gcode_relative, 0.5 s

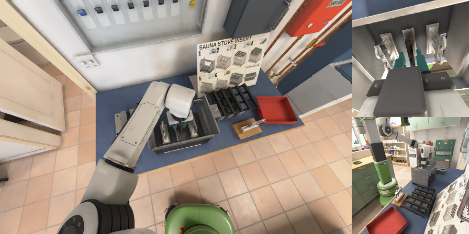R 692 187 127, 0 1 -100, 25 -97 -1, 32. Camera 502 197 650, 41 1 -91, 3 -100 0

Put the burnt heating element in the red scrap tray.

G91 G1 X0.2 Y0.0 Z-12.4
